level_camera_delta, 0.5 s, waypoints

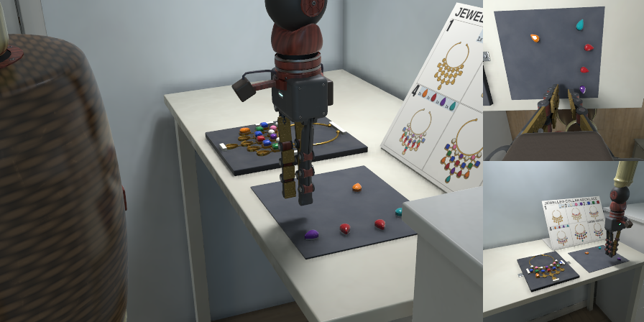R 66 404 832, 0 100 1, 31 1 -95, 21. Camera 1246, -2 39 92, 100 6 0

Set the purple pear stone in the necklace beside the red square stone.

R513511450499504500500
